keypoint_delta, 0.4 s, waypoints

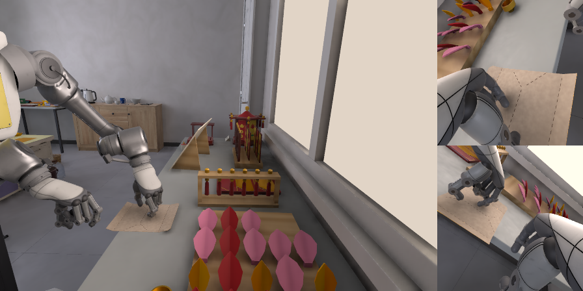R -356 371 513, 12 99 -1, 99 -12 -4, 26, tips 15 21 123, 17 81 124, 7 47 80, -11 44 72. L -232 403 644, -15 98 14, -73 -20 66, 27, tips 15 -21 122, 17 -80 123, 7 -47 80, -11 -43 72. Base. Camera 412, 1 27 96, 100 -2 0

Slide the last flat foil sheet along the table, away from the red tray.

R500500500496501500505500500t500500500i500501501m500500499r500501499 L485503440496499503502502497t500500501i499494502m500500500r500500499 B500500500
